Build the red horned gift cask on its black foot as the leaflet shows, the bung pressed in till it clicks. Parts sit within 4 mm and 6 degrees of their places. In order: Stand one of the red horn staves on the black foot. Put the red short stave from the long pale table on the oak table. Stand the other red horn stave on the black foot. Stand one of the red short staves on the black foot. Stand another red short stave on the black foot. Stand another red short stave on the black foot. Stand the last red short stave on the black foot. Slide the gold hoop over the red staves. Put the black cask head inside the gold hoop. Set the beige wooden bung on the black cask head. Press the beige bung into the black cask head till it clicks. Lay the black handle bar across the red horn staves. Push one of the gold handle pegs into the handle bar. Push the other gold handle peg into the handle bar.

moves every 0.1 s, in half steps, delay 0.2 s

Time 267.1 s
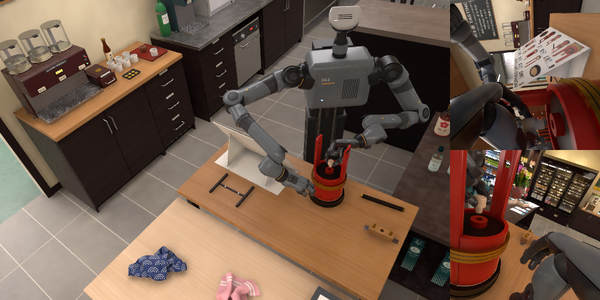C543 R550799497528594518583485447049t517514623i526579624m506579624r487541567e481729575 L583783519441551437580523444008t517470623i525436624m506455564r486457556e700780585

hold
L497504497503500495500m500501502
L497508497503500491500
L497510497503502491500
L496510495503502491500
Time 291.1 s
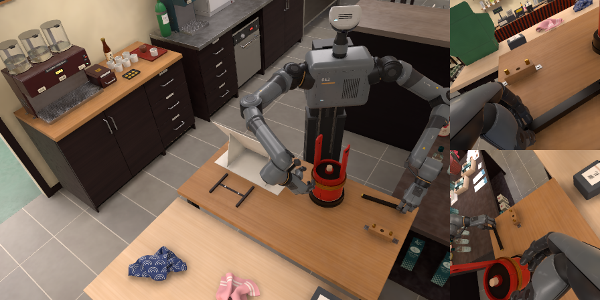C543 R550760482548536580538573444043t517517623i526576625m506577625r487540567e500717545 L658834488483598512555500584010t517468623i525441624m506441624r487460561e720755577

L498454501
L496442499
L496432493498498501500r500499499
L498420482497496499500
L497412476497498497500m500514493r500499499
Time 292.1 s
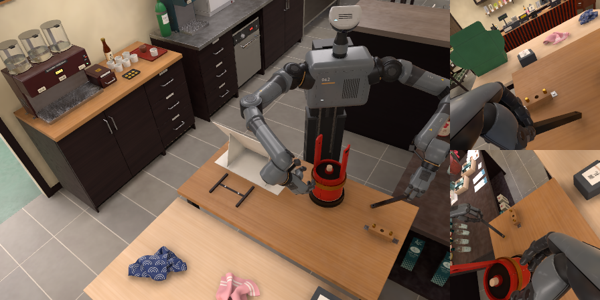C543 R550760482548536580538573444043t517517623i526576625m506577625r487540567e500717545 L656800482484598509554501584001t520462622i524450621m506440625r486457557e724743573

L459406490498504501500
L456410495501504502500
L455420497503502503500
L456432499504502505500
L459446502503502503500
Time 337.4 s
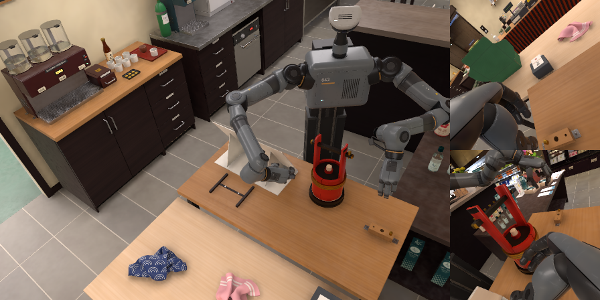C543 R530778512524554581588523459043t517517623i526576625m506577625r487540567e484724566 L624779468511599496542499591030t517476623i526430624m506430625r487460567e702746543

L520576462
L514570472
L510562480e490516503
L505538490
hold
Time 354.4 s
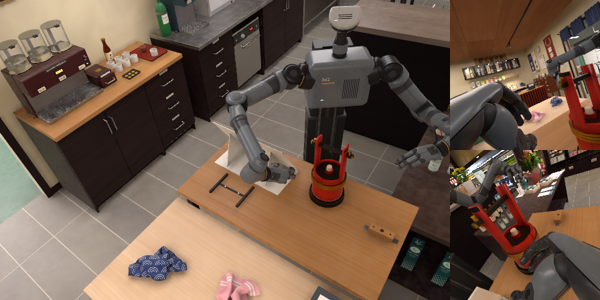C543 R530778512524554581588523459043t517517623i526576625m506577625r487540567e484724566 L646768493433574505565556551023t516473624i525433624m506433625r487459567e706775584

hold
hold
hold
hold
hold
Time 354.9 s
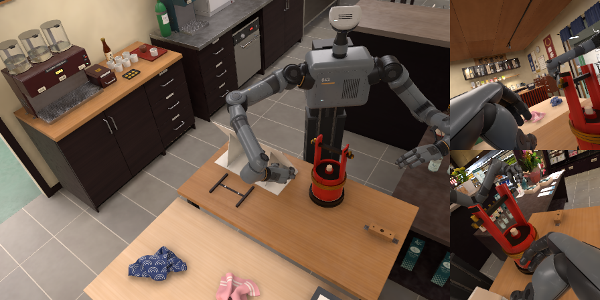C543 R530778512524554581588523459043t517517623i526576625m506577625r487540567e484724566 L646768493433574505565556551023t516473624i525433624m506433625r487459567e706775584

done
